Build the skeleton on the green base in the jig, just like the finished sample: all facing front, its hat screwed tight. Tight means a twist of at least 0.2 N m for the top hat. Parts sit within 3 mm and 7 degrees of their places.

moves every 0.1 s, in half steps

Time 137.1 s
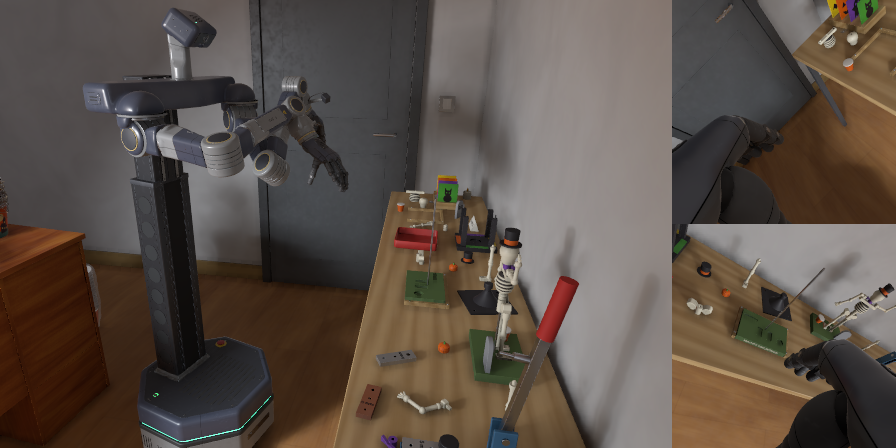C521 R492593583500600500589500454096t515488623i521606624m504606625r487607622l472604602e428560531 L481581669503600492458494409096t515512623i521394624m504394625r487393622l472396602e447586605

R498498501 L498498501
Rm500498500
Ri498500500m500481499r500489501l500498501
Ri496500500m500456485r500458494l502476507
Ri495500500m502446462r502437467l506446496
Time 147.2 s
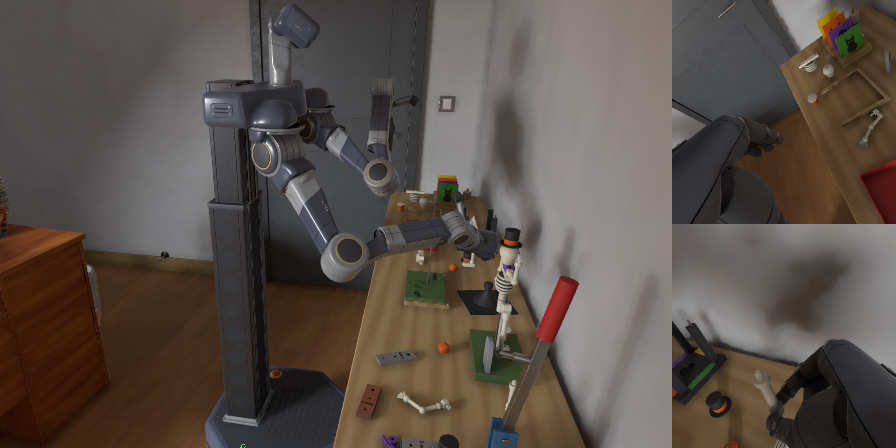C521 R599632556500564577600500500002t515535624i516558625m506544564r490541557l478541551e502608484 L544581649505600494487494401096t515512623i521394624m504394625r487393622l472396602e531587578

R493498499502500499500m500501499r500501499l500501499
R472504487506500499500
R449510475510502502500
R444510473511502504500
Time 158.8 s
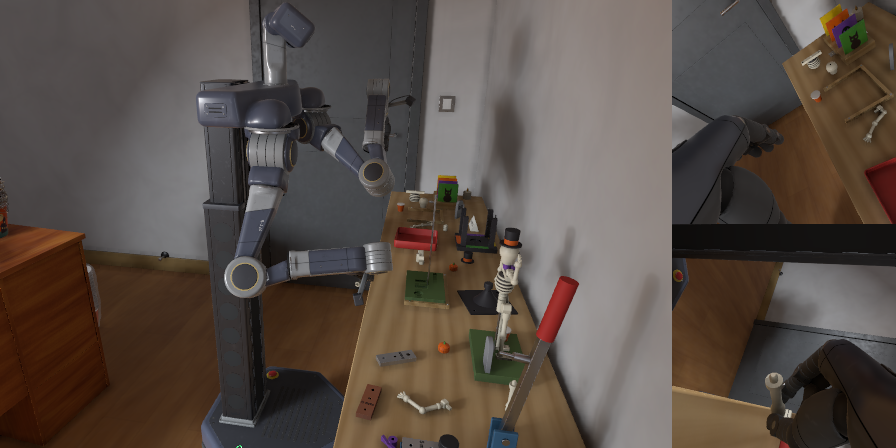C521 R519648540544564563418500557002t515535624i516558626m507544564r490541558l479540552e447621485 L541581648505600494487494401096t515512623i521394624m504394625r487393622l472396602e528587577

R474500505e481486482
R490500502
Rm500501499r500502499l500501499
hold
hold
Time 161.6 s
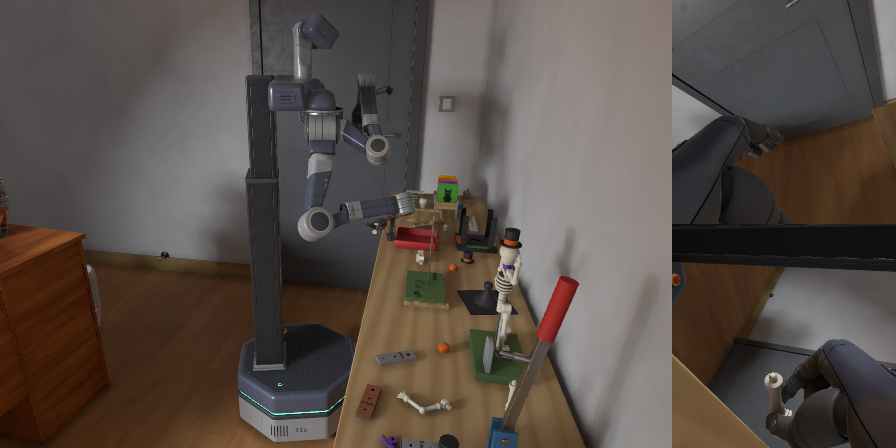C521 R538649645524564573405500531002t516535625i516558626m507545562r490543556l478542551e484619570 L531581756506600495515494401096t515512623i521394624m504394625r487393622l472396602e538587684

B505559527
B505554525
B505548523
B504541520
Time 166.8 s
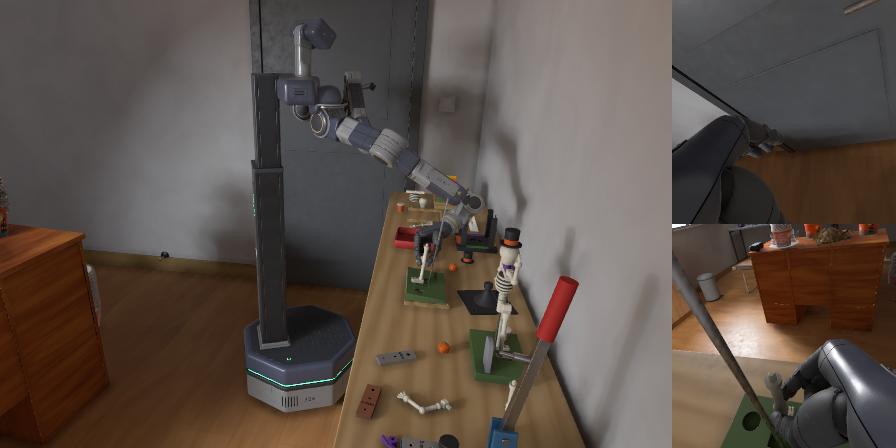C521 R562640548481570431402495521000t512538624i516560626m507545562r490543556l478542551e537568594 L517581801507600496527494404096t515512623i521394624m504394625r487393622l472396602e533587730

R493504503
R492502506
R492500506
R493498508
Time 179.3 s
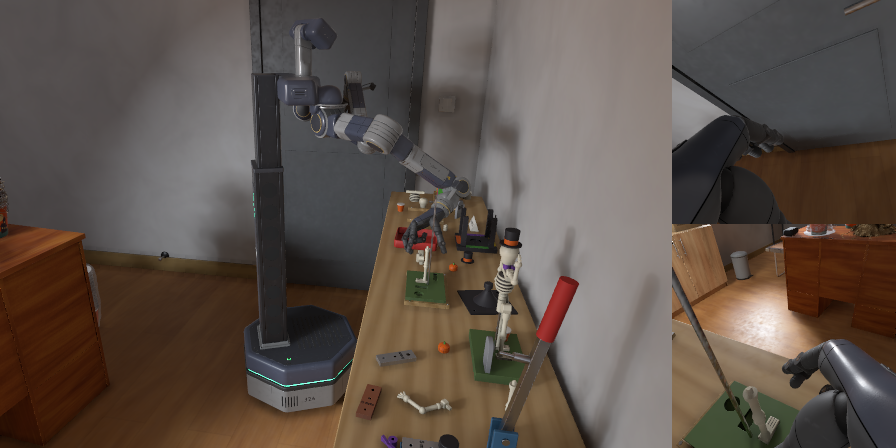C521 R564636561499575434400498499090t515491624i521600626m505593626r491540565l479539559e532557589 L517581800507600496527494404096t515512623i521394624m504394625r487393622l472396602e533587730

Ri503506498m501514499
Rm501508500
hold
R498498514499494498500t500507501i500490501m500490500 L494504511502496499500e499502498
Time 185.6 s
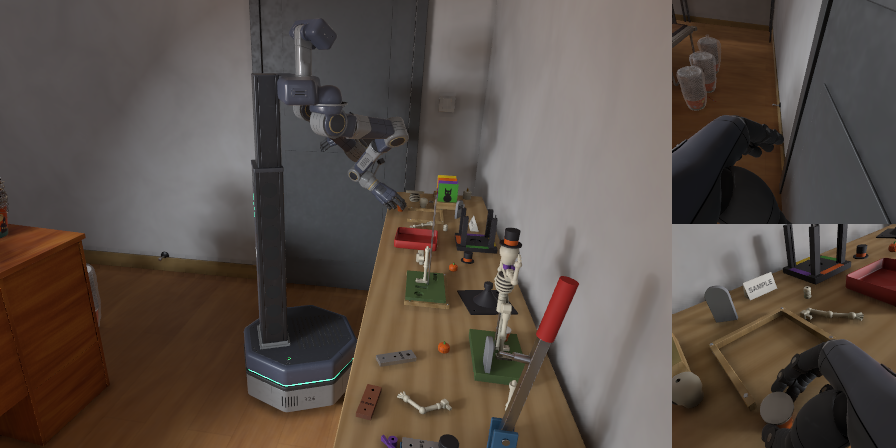C521 R571656729563572529543500409028t515524625i524567626m506566625r491540566l479539560e554571691 L497623886496572569600501504096t515512623i521394624m504394625r487393622l472396602e523604775

R499496498m500495500
R499480498t500505499i500497499m500499499
R499460498t501511498i499495499m500499499r499500498l500500499
R499452498t501514497i499494499m500497498r500500497l501500497
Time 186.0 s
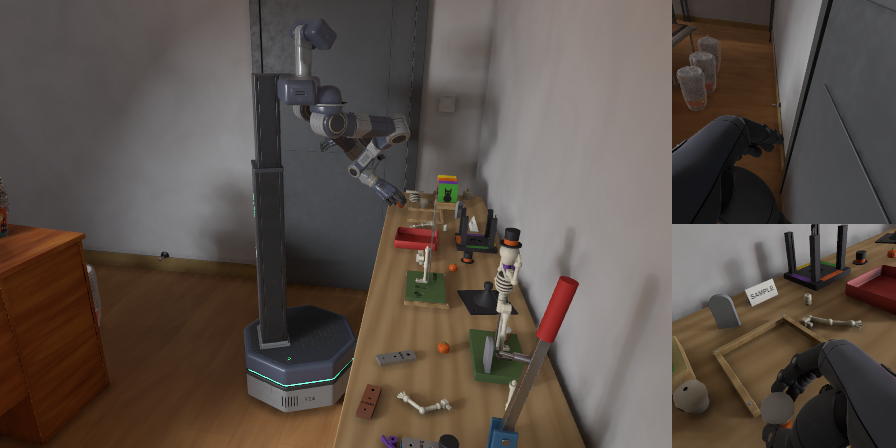C521 R571651729563572529543500410026t515525624i524567626m506565625r490540565l478539559e555569690 L497623886496572569600501504096t515512623i521394624m504394625r487393622l472396602e523604775

R499450498r500500497e507462497
R498456496i499493498m500495498r500500497l501501497
R497464499r500500497
R497480499r500500497l500500498
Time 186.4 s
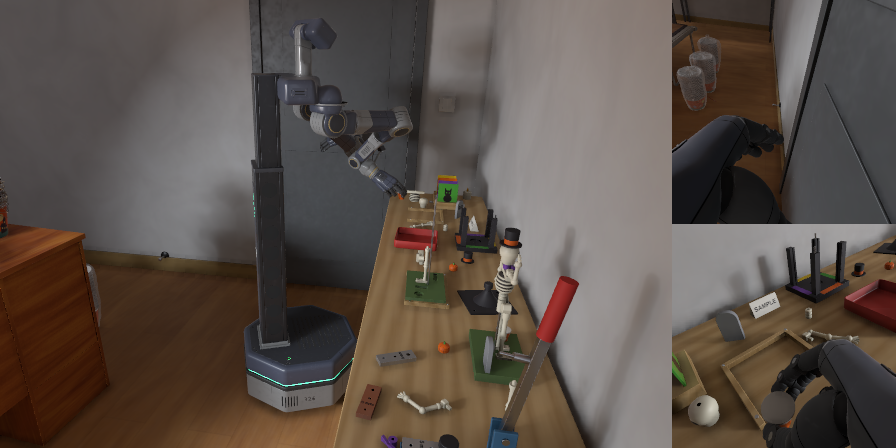C521 R571642729563572529543500409025t515526624i523566625m507565625r490540561l479540555e557561689 L497623886496572569600501505096t515512623i521394624m504394625r487393622l472396602e523604775

R499492498r500500497l500500498
hold
Rr500501497l500501498
hold
B500496494
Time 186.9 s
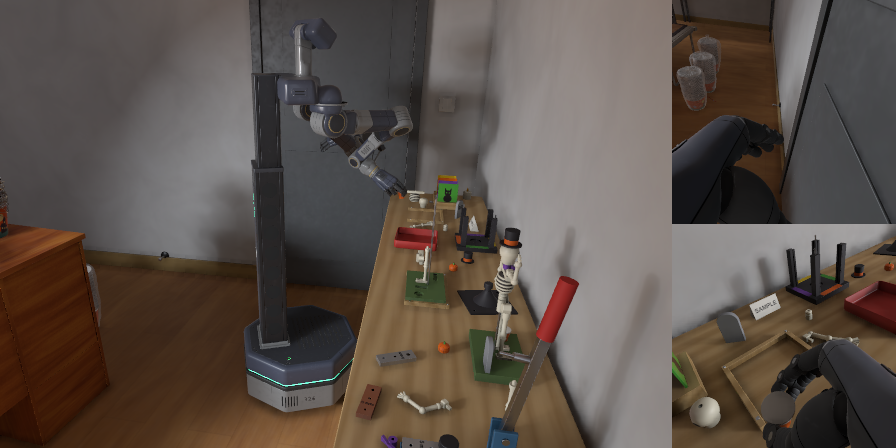C521 R571642729563572529542500409025t515526624i523566625m507565625r490541557l479541553e557561689 L498623886497572569600501504096t515512623i521394624m504394625r487393622l472396602e523604775

Rt502511498r499501499l500501498 B500489484
R499500494 L499496494502500499500 B499480474
B499473464
Rr500502499 L500492491 B499466454
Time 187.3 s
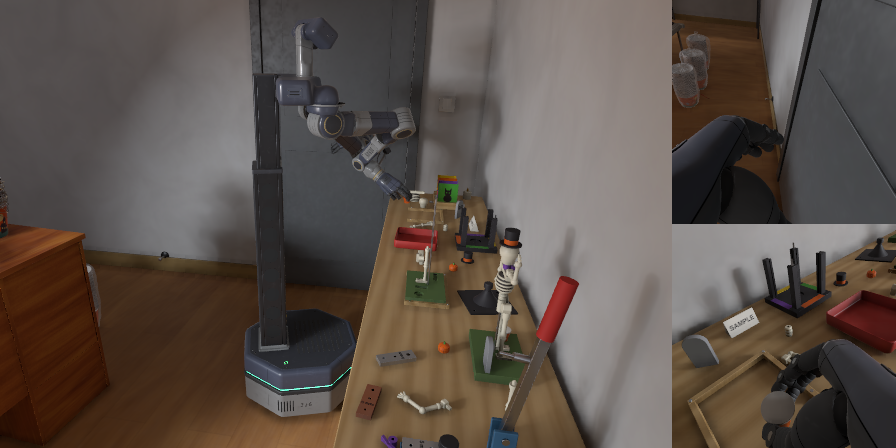C521 R575642709566572523534499406025t516526625i523566625m507565625r490542556l478541551e558561674 L516623873503572569600500495096t515512623i521394624m504394625r487393622l472396602e530604762

B498460445
B497455438
B497451432
B496448428
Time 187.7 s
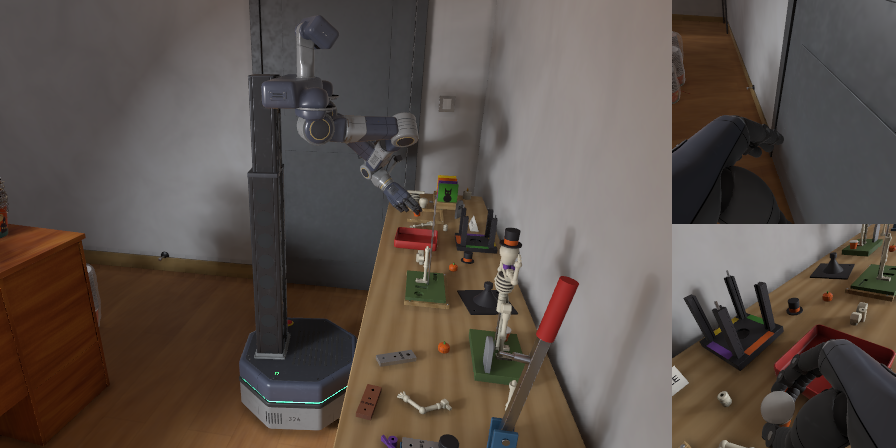C521 R577642666569572510515499401025t516526625i523566625m507565625r490543556l478542551e554561637 L552623838517572567597500476096t515512623i521394624m504394625r487393622l472396602e543604729

B496446425
B496445423
B496445423
B496446425
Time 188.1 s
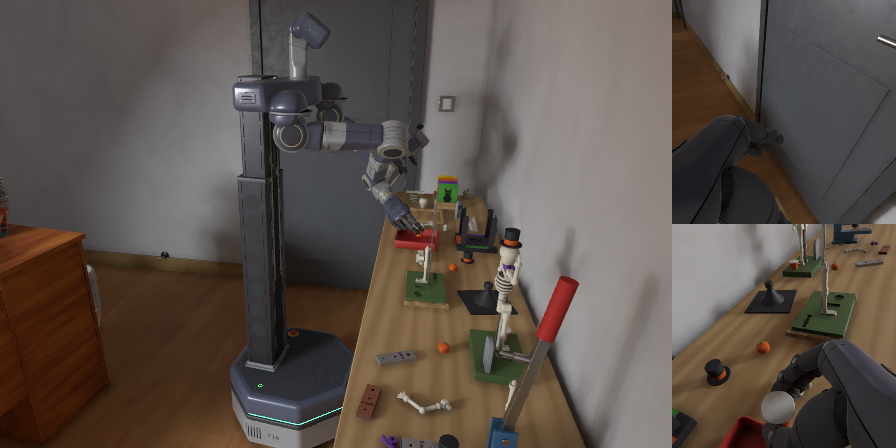C521 R568642614569572493491500400025t516526625i523566625m507565625r490543556l478542551e539561592 L585623787532572562588500453096t515512623i521394624m504394625r487393622l472396602e550604684

B496448428
B497452433
B497457440
B498462447
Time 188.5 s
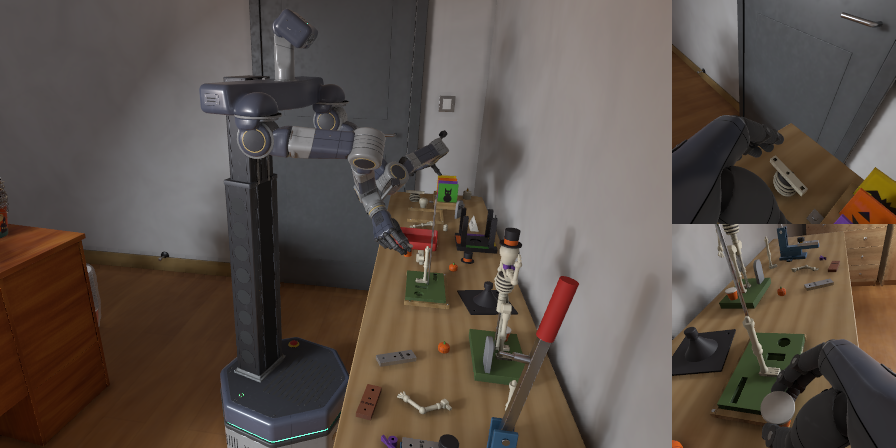C521 R551642574567572480471500404025t516526625i523566625m507565625r490543556l478542551e518561557 L602623740544572554577500437096t515512623i521394624m504394625r487393622l472396602e548604645

Rt500511497i500495499 B498468455
B499475465
B500482475
B500490486
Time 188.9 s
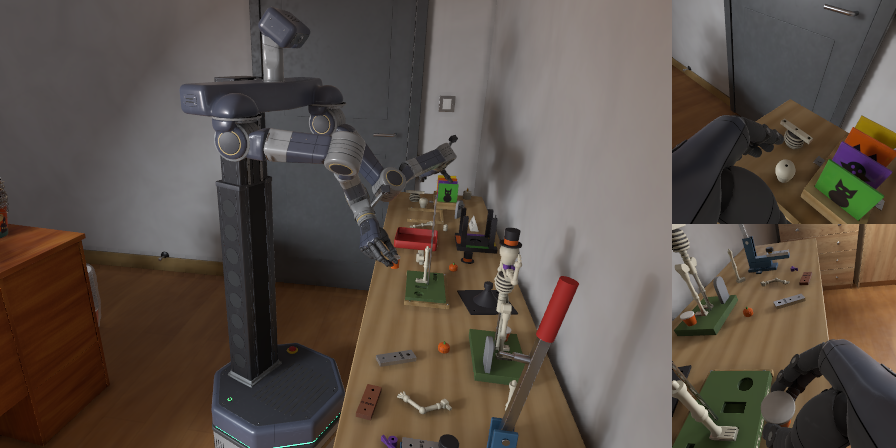C521 R540642555564572474462500407025t515526624i524566625m507565625r490543556l478542551e503561540 L607622716549572550571500429096t515512623i521394624m504394625r487393622l472396602e543604624

hold
hold
hold
hold
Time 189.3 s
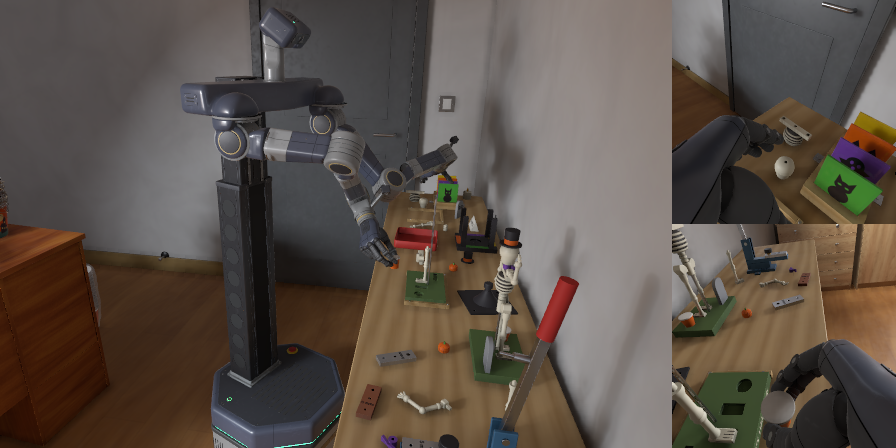C521 R541642556564572473462499408025t515526624i524566625m507565625r490543556l478542551e502561539 L608623717549572549571500429096t515512623i521394624m504394625r487393622l472396602e543604622

hold
R505502482504492500500
R516504468509484500500
R524504456513478500500
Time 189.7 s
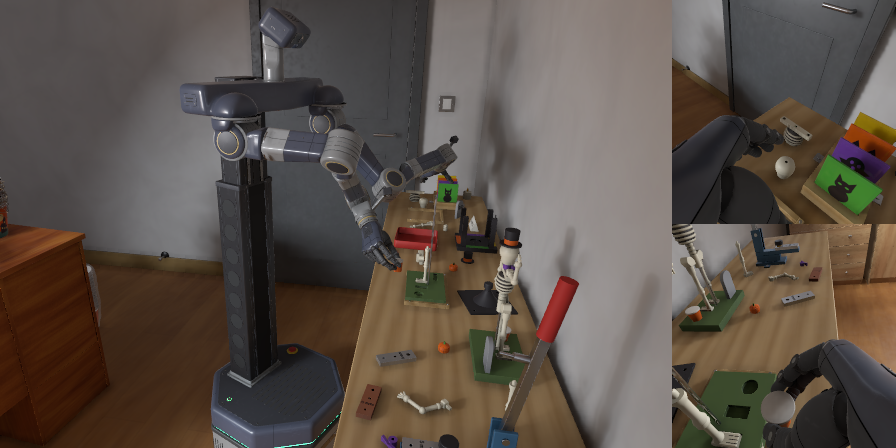C521 R543643551566573482469504405025t515526624i524566625m507565625r490543556l478542551e500559535 L607623716549572549571500429096t515512623i521394624m504394625r487393622l472396602e542604622

R528506450516472501500
R529508447516470501500i499494499
R529508447516470501500t501512497
R529506449516472501500i499494498
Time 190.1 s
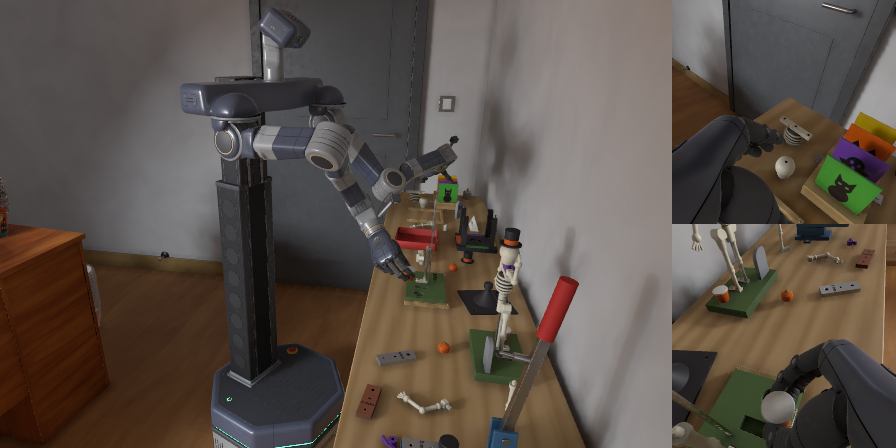C521 R550645541566575506491516402025t515526624i524566626m507565625r490543556l478542551e492553520 L607623716549572549571500429096t515512623i521394624m504394625r487393622l472396602e542604622

R527506453514474502500
R523506459512478501500
R518508467512482501500
R511516480507488501500
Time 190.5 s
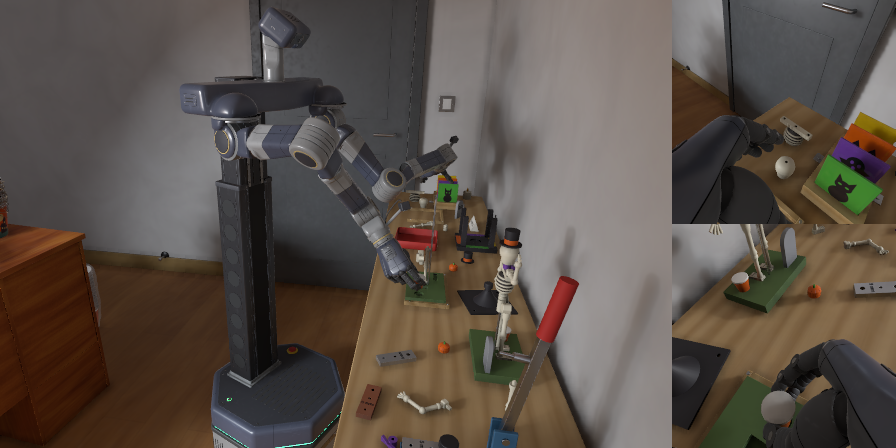C521 R556647533563574523506524403025t515526624i524565625m507565625r490543556l478542551e484550510 L607623716549572549571500429096t515512623i521394624m504394625r487393622l472396602e543604622

R502522490
R499514498
R498504501
hold
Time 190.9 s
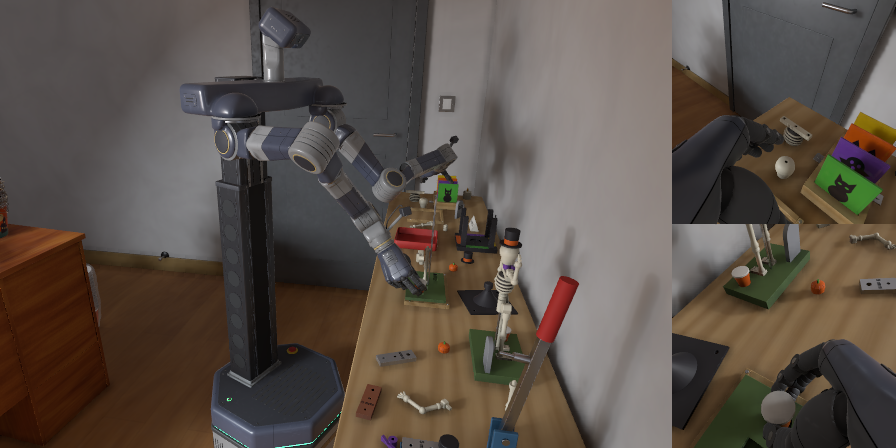C521 R556650533563574524507525403025t515526624i524565625m507565625r490543556l478542551e484552510 L607623716549572549571500429096t515512623i521394624m504394625r487393622l472396602e543604622

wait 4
R498498501
hold
hold
hold
R498500501501498502500e505492506
R498502501503496505500e515482517
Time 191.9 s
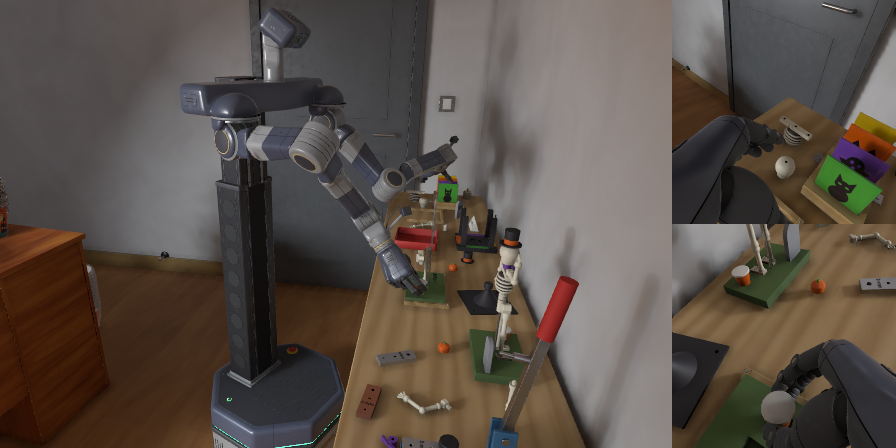C521 R556650533562575524507525403025t515526624i524565625m507565625r490543556l478542551e485551510 L607623716549572549571500429096t515512623i521394624m504394625r487393622l472396602e543604622

R501504502e515486517
R498504501
R496504500501500502500
R497502497
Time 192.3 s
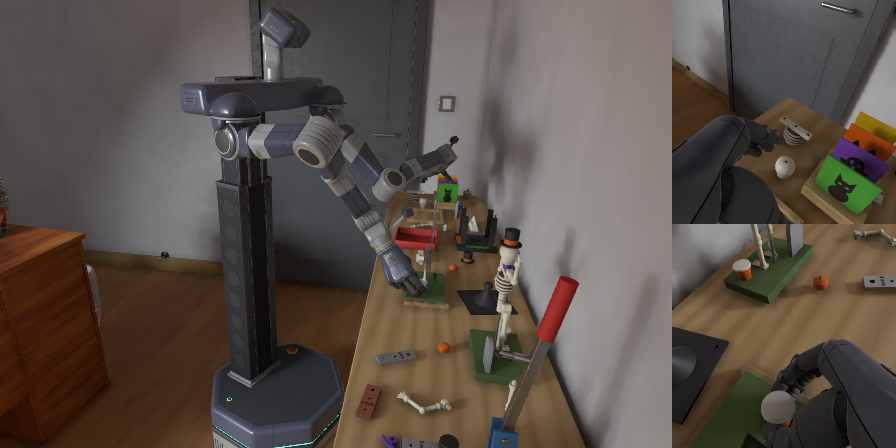C521 R556651533560576525508526404025t515526624i524565625m507565625r490543556l478542551e486549512 L607623716549572549571500429096t515512623i521394624m504394625r487393622l472396602e542604622

R498500496
R498498496
R497498499493500499500
R497500503479500498500
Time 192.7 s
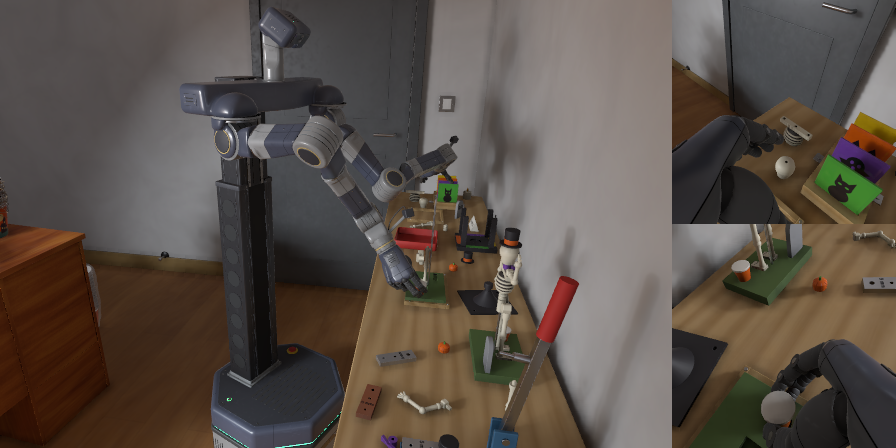C521 R556651533560576524508524403025t515526624i524565625m507565625r490543556l478542551e487549513 L607623716549572549571500429096t515512623i521394624m504394625r487393622l472396602e542604622

R496502511473500499500
R498502510471500498500
R497504508477500497500
R498506505
